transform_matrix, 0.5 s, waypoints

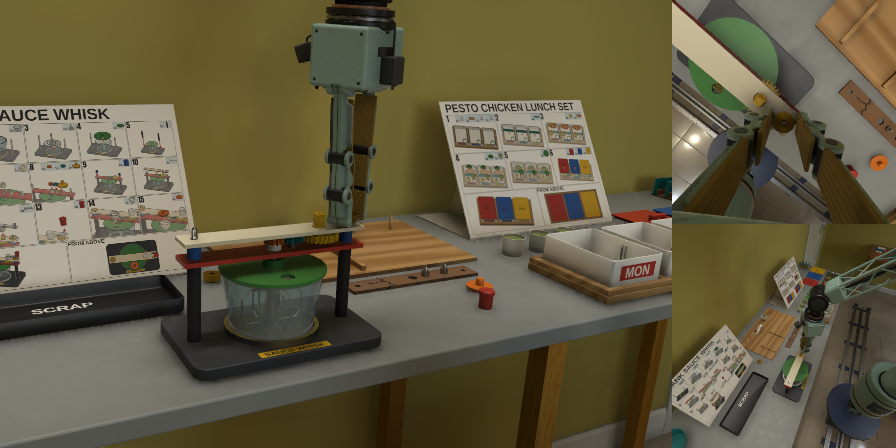R 141 -595 1044, 0 0 -100, -83 -56 0, 35. Base. Camera 651 259 1303, -48 -83 -28, -87 48 6
matrix: 0.558 -0.830 0.003 0.141 -0.830 -0.558 0.001 -0.595 0.001 -0.003 -1.000 1.044; gripper: 0.035
base: 0.000 0.000 0.000

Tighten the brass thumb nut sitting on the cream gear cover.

matrix: 0.986 -0.167 0.000 0.141 -0.167 -0.986 -0.004 -0.595 0.000 0.004 -1.000 1.044
